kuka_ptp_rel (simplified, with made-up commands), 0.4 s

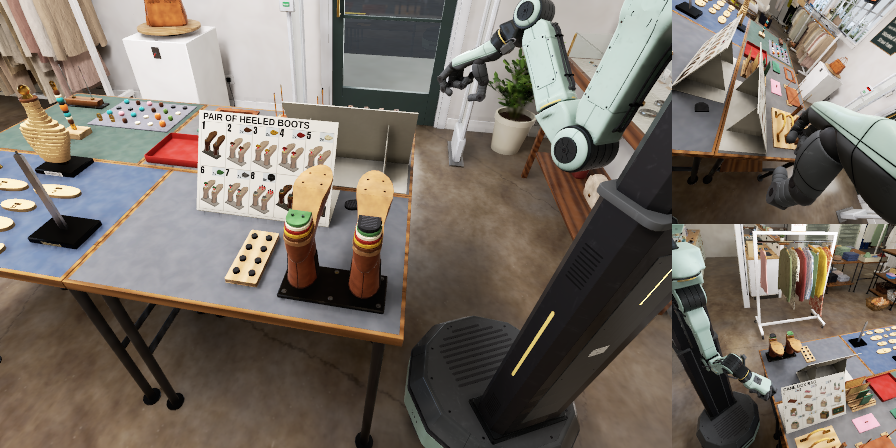R joints -1 -4 138 20 -101 -25, 452 89 305, 0 0 -100, 81 58 0, 28, tips 22 23 128, 22 89 130, 8 53 89, -13 48 79. Torso joints 800. Base. Camera -450 719 714, 73 -21 -65, -27 -96 1

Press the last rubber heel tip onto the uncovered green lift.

PTP_REL {A1 -13.04, A2 -7.67, A3 0.13, A4 -2.53, A5 7.84, A6 -0.22}
GRIP(28.4)
